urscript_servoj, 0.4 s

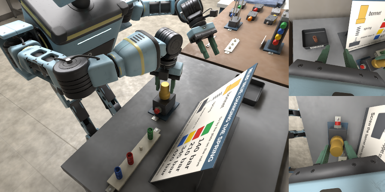R joints 125 2 -89 80 -83 93 -35, 488 58 117, -2 0 -100, 92 38 -2, 46. L joints 94 69 -51 125 -117 67 37, 551 287 189, 72 -24 -65, -31 -95 0, 44. Torso joints 390. Base. Camera 837 -422 646, -50 52 -69, 74 67 -4
servoj([2.1743, 0.0370, -1.5527, 1.3932, -1.4479, 1.6207, -0.6035]) # right
rq_move(149) # right
servoj([1.6333, 1.2024, -0.8929, 2.1870, -2.0363, 1.1709, 0.6411]) # left
rq_move(153) # left
set_torso([0.390])
set_base([0.000, 0.000, 0.0000])

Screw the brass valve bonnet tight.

servoj([2.1515, 0.0338, -1.5224, 1.3930, -1.4787, 1.6479, -1.4360]) # right
